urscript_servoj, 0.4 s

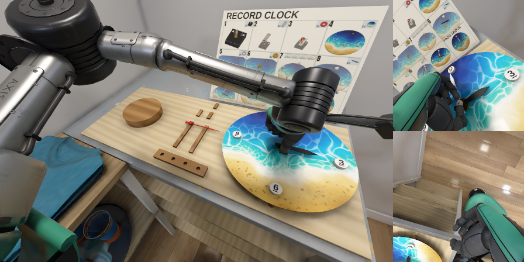R joints 127 124 -94 132 -66 91 -51, 338 -346 117, 40 82 -40, -17 -37 -92, 14, tips 15 32 125, 21 62 126, 4 62 126, -12 61 122, -28 64 109. L joints 123 21 -106 113 64 -75 95, 494 -42 47, 0 0 -100, -100 7 0, 5, tips 18 -32 106, 18 -61 108, 6 -43 74, -10 -40 66, -22 -39 59. Torso joints 150. Base. Head 23 32. Camera 191 35 369, 62 33 -71, 38 -92 -10
servoj([2.2215, 2.1674, -1.6403, 2.3103, -1.1493, 1.5930, -0.8935]) # right
rq_move(217) # right
set_thumb([0.015, 0.032, 0.125]) # right
set_index([0.021, 0.062, 0.126]) # right
set_middle([0.004, 0.062, 0.126]) # right
set_ring([-0.012, 0.061, 0.122]) # right
set_little([-0.028, 0.064, 0.109]) # right
servoj([2.1419, 0.3652, -1.8414, 1.9761, 1.1208, -1.3091, 1.6499]) # left
rq_move(241) # left
set_thumb([0.018, -0.032, 0.106]) # left
set_index([0.018, -0.061, 0.108]) # left
set_middle([0.006, -0.043, 0.074]) # left
set_ring([-0.010, -0.040, 0.066]) # left
set_little([-0.022, -0.039, 0.059]) # left
set_torso([0.150])
set_base([0.000, 0.000, 0.0000])
set_head([0.3985, 0.5592])

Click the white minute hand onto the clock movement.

servoj([2.2208, 2.1635, -1.6424, 2.3069, -1.1501, 1.5914, -0.8934]) # right
rq_move(216) # right
set_index([0.021, 0.062, 0.125]) # right
servoj([2.1264, 0.3600, -1.8515, 1.9703, 1.1023, -1.3025, 1.6571]) # left
set_thumb([0.018, -0.032, 0.107]) # left
set_middle([0.006, -0.043, 0.075]) # left
set_ring([-0.010, -0.041, 0.067]) # left
set_little([-0.021, -0.039, 0.059]) # left
set_base([0.000, 0.000, -0.0001])
